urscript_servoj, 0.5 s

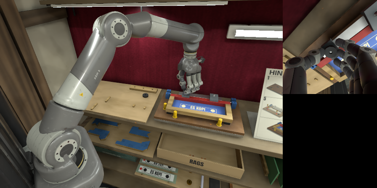R joints -22 41 -21 69 -12 86 71, 714 102 102, 0 -2 -100, -8 -100 2, 29, tips 0 -25 175, 30 22 178, 0 28 179, -30 22 177. Torso joints 628. Camera 116 -448 582, 42 73 -54, 85 -52 -5
servoj([-0.3786, 0.7197, -0.3676, 1.2005, -0.2110, 1.5051, 1.2409])
rq_move(206)
set_thumb([0.000, -0.025, 0.175])
set_index([0.030, 0.022, 0.178])
set_middle([0.000, 0.028, 0.179])
set_ring([-0.030, 0.022, 0.177])
set_torso([0.628])

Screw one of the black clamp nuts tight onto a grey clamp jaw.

servoj([-0.4767, 0.7754, -0.5757, 1.1706, -0.0721, 1.5804, 2.1557])
rq_move(231)
set_thumb([0.000, -0.022, 0.174])
set_middle([0.000, 0.020, 0.177])
set_ring([-0.030, 0.023, 0.178])
